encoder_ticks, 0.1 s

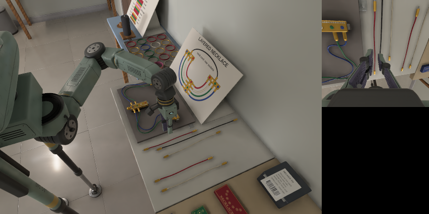R joints -60 96 78 122 73 86 115, 629 -58 884, 1 -20 -98, 4 -98 20, 13. Torso joints 609. Base. Camera 441 -496 1593, 21 61 -77, 94 -35 -2
1364,3144,2934,3431,2883,3032,3354,13,609,0,0,2048

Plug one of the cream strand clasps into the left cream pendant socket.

1491,3197,2981,3447,2907,3034,3220,13,609,0,0,2048
